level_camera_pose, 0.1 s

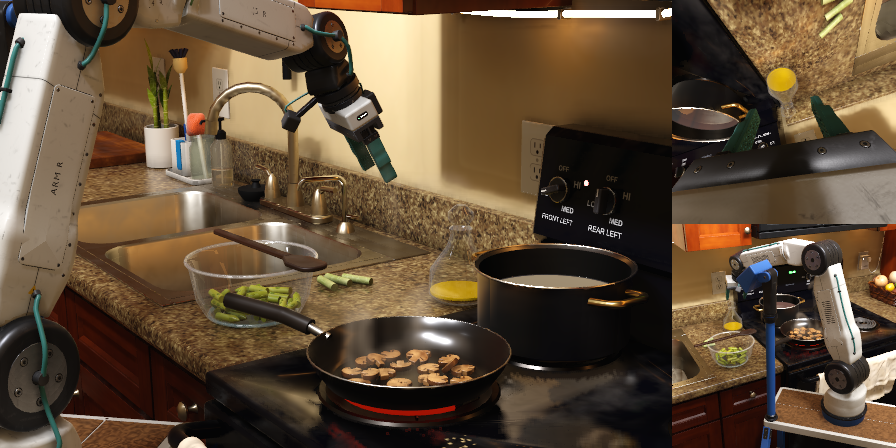R 56 332 1701, 41 88 22, -38 -5 92, 72. Camera 559, -1 24 97, 100 2 0
R514583675541588522462495592072

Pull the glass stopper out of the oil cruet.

R523592675547583530450497587072
